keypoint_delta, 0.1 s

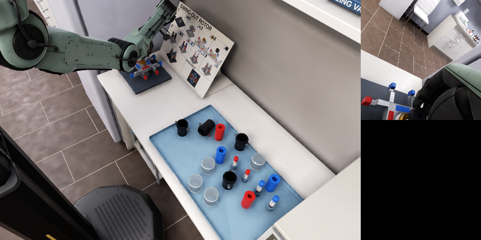R -196 807 1040, -5 98 17, -99 -2 -14, 23, tips 20 34 149, 31 76 150, 8 76 150, -13 52 67. Base. Camera 949, -1 79 62, 100 2 0

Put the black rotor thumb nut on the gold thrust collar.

R497502505485500499515501502t501512497i499495498m500494498r500500500 B500500500
